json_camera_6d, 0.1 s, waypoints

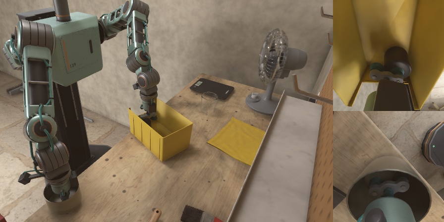R -315 278 760, -4 83 56, -48 -51 72, 0. L -77 35 1036, -4 83 56, -91 20 -36, 0. Camera 681, 4 -83 -56
{"right": {"position": [-0.315, 0.278, 0.760], "rotation": [-0.875, 0.241, -0.419, -0.482, -0.505, 0.716], "gripper": 0.000}, "left": {"position": [-0.077, 0.035, 1.036], "rotation": [0.411, 0.523, -0.747, -0.911, 0.196, -0.363], "gripper": 0.000}}

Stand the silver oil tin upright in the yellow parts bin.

{"right": {"position": [-0.251, 0.169, 0.746], "rotation": [-0.823, 0.285, -0.491, -0.566, -0.487, 0.665], "gripper": 0.000}, "left": {"position": [-0.065, -0.020, 1.010], "rotation": [0.280, 0.403, -0.871, -0.947, 0.265, -0.182], "gripper": 0.040}}
